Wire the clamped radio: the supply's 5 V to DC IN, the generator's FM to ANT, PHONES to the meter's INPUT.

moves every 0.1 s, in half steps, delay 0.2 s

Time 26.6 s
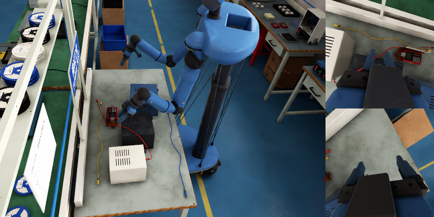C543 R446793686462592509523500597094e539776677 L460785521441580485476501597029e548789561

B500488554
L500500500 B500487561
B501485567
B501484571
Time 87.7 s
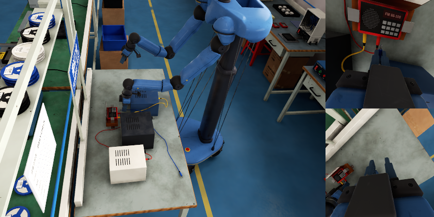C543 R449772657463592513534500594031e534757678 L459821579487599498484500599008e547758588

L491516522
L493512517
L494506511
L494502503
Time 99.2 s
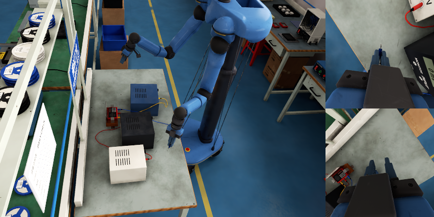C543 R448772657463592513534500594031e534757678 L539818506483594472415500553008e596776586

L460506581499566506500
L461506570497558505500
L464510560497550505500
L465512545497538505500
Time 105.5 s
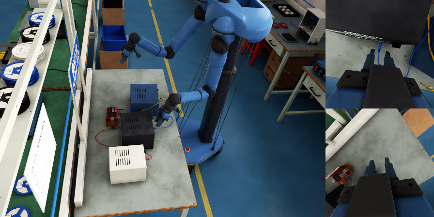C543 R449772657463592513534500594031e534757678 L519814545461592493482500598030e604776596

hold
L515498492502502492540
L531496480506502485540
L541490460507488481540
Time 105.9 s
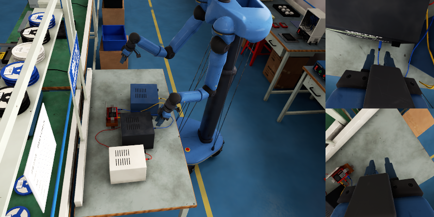C543 R448772657463592513534500594031e534757678 L519814545462592493482500598030e604776596

L548488444507472481540
L548488435507462483540
L543488435506460485540
L535488446504462488532
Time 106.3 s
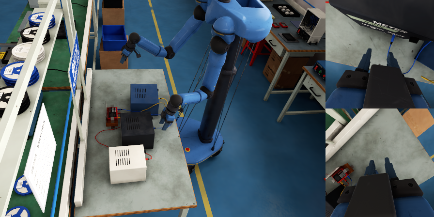C543 R448772657463592513534500594031e534757678 L529812535476597494469498595054e600776592

L528490456501468489500
L521492468500478491500
L514494478500484496500
hold
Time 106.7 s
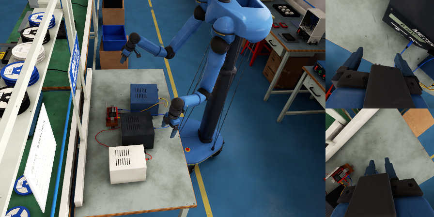C543 R449772657463592513534500594031e534758678 L536809524486599492445499583094e595776586

L502498496
hold
hold
hold
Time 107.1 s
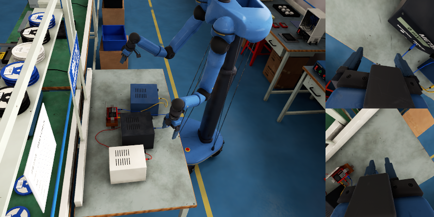C543 R449772657463592513534500594031e534757678 L537809522488599491440500580094e594776585

hold
hold
hold
hold
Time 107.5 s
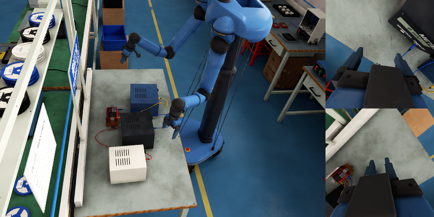C543 R449772657463592513534500594031e534757678 L537809522488599491441500580094e594776585

hold
hold
hold
hold
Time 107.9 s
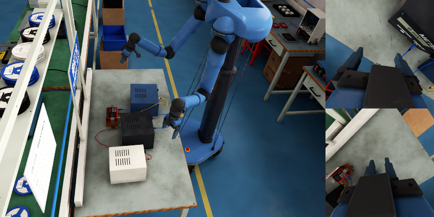C543 R449772657463592513534500594031e534757678 L537809522488599491441500580094e594776585

done
